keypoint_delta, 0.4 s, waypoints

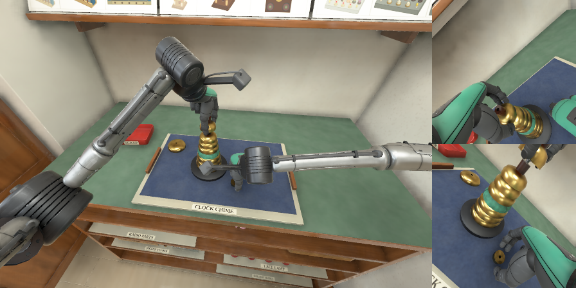R 67 448 317, 1 100 0, -4 1 100, 39, tips 14 20 124, 24 74 125, 7 74 125, -10 40 66, -21 39 59. L -20 285 390, 1 100 0, -21 0 -98, 39, tips 15 -19 124, 25 -73 126, 6 -74 125, -10 -43 56, -22 -42 50. Base. Camera 483, 0 68 74, 100 -1 0

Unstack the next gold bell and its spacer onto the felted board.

R494410524501499473485500525t501487500i500513500m500514500r500500500l500500500 L468445498505501515495500487t503470491i497515496m500514495r500500500l501501500 B500500500
